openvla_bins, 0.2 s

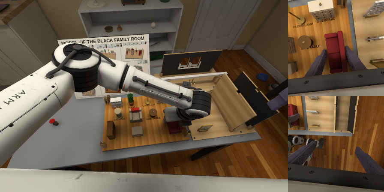R 418 22 325, 0 59 81, 100 -1 1, 128. L 134 111 564, -4 35 94, 99 -9 7, 60. Base. Head 2 54. Camera 563, 0 -59 -81

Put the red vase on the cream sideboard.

128 128 128 128 128 128 255 129 122 112 128 128 128 133 128 128 128 128 128
